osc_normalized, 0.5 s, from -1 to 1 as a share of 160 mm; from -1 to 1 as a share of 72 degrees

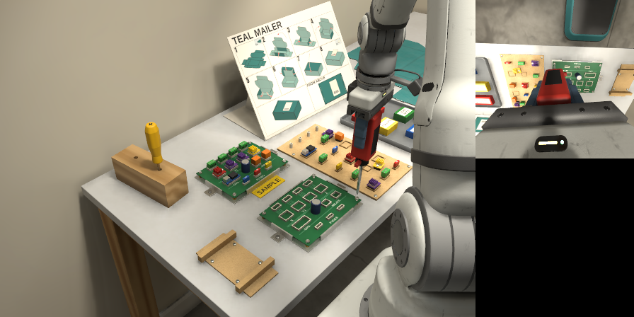R 355 -315 184, 0 0 -100, -12 99 0, 42. Base. Camera -37 409 715, 59 -55 -59, -70 -71 -4

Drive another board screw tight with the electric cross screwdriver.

[-0.004, -0.008, -0.067, 0.000, 0.000, 0.000, 0.42, 0.000, 0.000, 0.000]
